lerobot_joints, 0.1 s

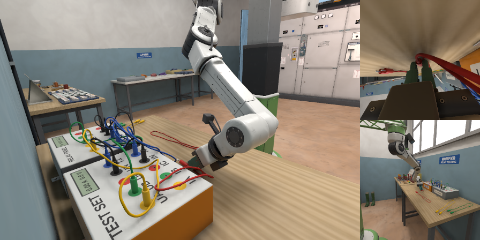R joints -37 68 -123 49 91 -101 -2, 692 322 22, 6 -75 -65, 100 8 0, 12. Torso joints 575. Base. Camera 1010 742 335, -52 -80 -31, -83 56 -6
{"j1.pos": -36.5, "j2.pos": 68.3, "j3.pos": -122.5, "j4.pos": 49.4, "j5.pos": 90.7, "j6.pos": -100.7, "j7.pos": -2.3, "grip.pos": 12, "t1.pos": 574.7, "forward.pos": 0.0, "left.pos": 0.0, "turn_left.pos": 0.0}

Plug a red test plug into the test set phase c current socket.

{"j1.pos": -36.5, "j2.pos": 68.3, "j3.pos": -122.5, "j4.pos": 49.4, "j5.pos": 90.7, "j6.pos": -100.7, "j7.pos": -2.3, "grip.pos": 0, "t1.pos": 574.6, "forward.pos": 0.0, "left.pos": -0.1, "turn_left.pos": 0.0}
